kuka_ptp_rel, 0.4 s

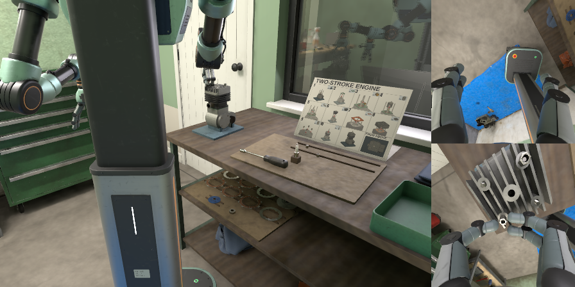R joints 40 -8 66 -7 -105 163, 634 -178 238, 0 0 -100, -94 -34 0, 13, tips 0 -16 129, 12 15 131, -12 14 130. L joints -30 13 134 12 -102 99, 276 255 171, 0 0 -100, 0 -100 0, 126, tips 0 75 145, 12 -74 147, -12 -74 147. Torso joints 877. Base. Camera -784 -250 540, 92 3 -40, 2 -100 -2

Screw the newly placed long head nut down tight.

R: PTP_REL {A1 -0.36, A2 0.19, A3 0.49, A4 0.05, A5 -0.42, A6 -34.75}
R: GRIP(12.6)
